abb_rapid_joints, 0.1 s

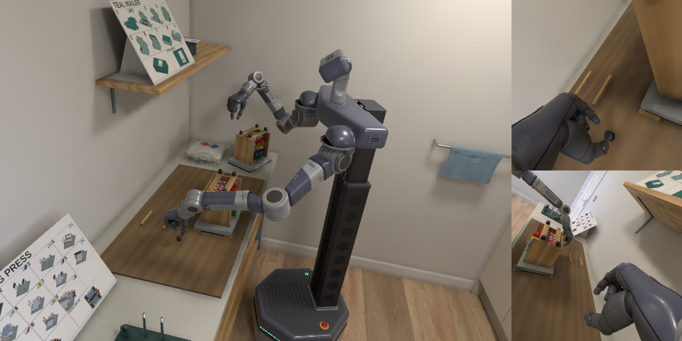R joints 82 64 -38 95 101 -101 -36, 401 -381 356, 19 19 -96, 69 68 26, 18, tips 15 24 124, 15 70 126, 7 44 74, -10 40 66, -21 39 59. L joints 28 68 -85 44 97 -48 -44, 656 158 60, 0 0 -100, -66 76 0, 17, tips 15 -24 125, 15 -70 125, 6 -43 75, -10 -40 66, -21 -39 60. Torso joints 620. Base. Camera 587 1375 1024, -16 -86 -48, -99 13 9
T_ROB_R: MoveAbsJ [82.2,64.2,-37.9,95.3,100.6,-101.1,-35.9], vmax, fine, tool0;
T_ROB_R: g_MoveTo 17.7;
T_ROB_R: Set_thumb [14.8,24.1,124.3];
T_ROB_R: Set_index [14.9,69.7,125.7];
T_ROB_R: Set_middle [6.5,43.9,74.2];
T_ROB_R: Set_ring [-9.7,40.1,66.1];
T_ROB_R: Set_little [-20.9,39.2,59.5];
T_ROB_L: MoveAbsJ [28.2,68.0,-85.1,43.9,96.7,-48.0,-44.5], vmax, fine, tool0;
T_ROB_L: g_MoveTo 17.5;
T_ROB_L: Set_thumb [14.6,-23.9,124.7];
T_ROB_L: Set_index [15.1,-69.5,125.4];
T_ROB_L: Set_middle [6.4,-43.3,74.5];
T_ROB_L: Set_ring [-9.9,-40.0,66.2];
T_ROB_L: Set_little [-21.2,-38.8,59.9];
Set_torso [619.9];
Set_base [0.0,0.0,0.0];

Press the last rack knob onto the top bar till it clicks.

T_ROB_R: MoveAbsJ [82.3,64.2,-37.9,95.5,100.5,-101.2,-35.9], vmax, fine, tool0;
T_ROB_R: g_MoveTo 17.3;
T_ROB_R: Set_thumb [15.0,24.6,124.3];
T_ROB_R: Set_index [14.6,69.4,125.6];
T_ROB_R: Set_middle [6.5,44.0,74.4];
T_ROB_R: Set_little [-21.5,39.3,58.9];
T_ROB_L: MoveAbsJ [28.3,68.0,-85.1,44.1,96.7,-48.0,-44.4], vmax, fine, tool0;
T_ROB_L: g_MoveTo 17.8;
T_ROB_L: Set_thumb [14.5,-23.6,124.7];
T_ROB_L: Set_index [14.8,-69.8,125.5];
T_ROB_L: Set_middle [6.3,-43.3,74.6];
T_ROB_L: Set_ring [-9.9,-40.0,66.3];
T_ROB_L: Set_little [-20.9,-38.9,60.0];
Set_base [-0.1,0.2,0.0];
